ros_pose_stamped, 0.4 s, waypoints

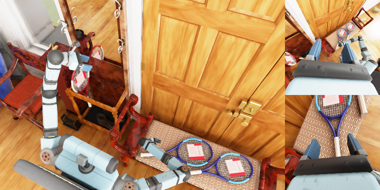R 541 -305 690, 39 -63 -68, -86 -52 -1, 79. L 467 154 1563, 59 -58 -56, -71 -71 0, 60. Camera -158 -450 2440, 53 23 -82, 42 -91 2
right_pose: {position: {x: 0.5407, y: -0.3053, z: 0.6902}, orientation: {x: 0.796, y: -0.453, z: 0.353, w: 0.194}}
right_gripper: {position: 0.0787}
left_pose: {position: {x: 0.4669, y: 0.1544, z: 1.5633}, orientation: {x: 0.815, y: -0.338, z: 0.435, w: 0.178}}
left_gripper: {position: 0.0604}

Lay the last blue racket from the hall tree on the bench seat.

finished: true
